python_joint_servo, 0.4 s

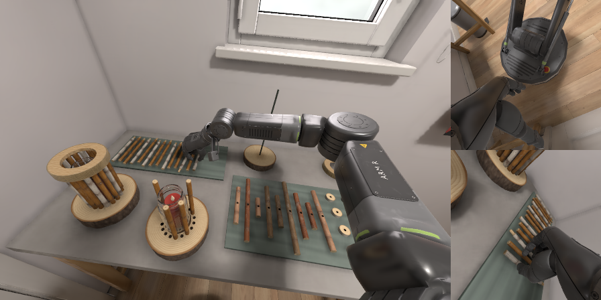R joints 105 42 -102 92 87 -42 -14, 606 -139 831, 23 -13 -97, 48 88 0, 7, tips 15 31 124, 15 62 126, 6 43 74, -10 40 66, -21 39 60. L joints 12 62 -43 138 51 -85 -54, 220 262 639, 16 45 -88, 38 79 48, 96, tips 15 12 123, 21 -106 124, 4 -106 125, -13 -107 122, -28 -104 102. Torso joints 180. Base. Head -24 32. Camera 159 -37 1270, 67 -35 -65, -40 -91 7
right.servo_j([1.827, 0.734, -1.781, 1.608, 1.514, -0.736, -0.237])
right.gripper.move(0.007)
right.move_thumb(0.015, 0.031, 0.124)
right.move_index(0.015, 0.062, 0.126)
right.move_middle(0.006, 0.043, 0.074)
right.move_ring(-0.010, 0.040, 0.066)
right.move_little(-0.021, 0.039, 0.060)
left.servo_j([0.211, 1.081, -0.747, 2.405, 0.884, -1.487, -0.943])
left.gripper.move(0.096)
left.move_thumb(0.015, 0.012, 0.123)
left.move_index(0.021, -0.106, 0.124)
left.move_middle(0.004, -0.106, 0.125)
left.move_ring(-0.013, -0.107, 0.122)
left.move_little(-0.028, -0.104, 0.102)
torso.move(0.180)
base.move(0.000, 0.000, 0.000)
head.move(-0.423, 0.558)

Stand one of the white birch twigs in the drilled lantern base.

right.servo_j([1.828, 0.733, -1.781, 1.613, 1.509, -0.736, -0.228])
left.servo_j([0.211, 1.080, -0.747, 2.403, 0.885, -1.487, -0.944])
